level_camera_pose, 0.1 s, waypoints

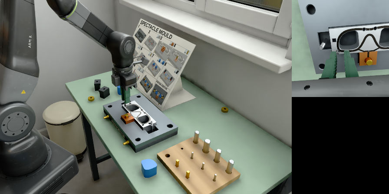R -79 534 784, 1 100 1, 52 0 -85, 14. Camera 611, 0 56 83, 100 0 0
R480633446501600501552500415014

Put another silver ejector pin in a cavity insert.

R490628436501600500552499415020
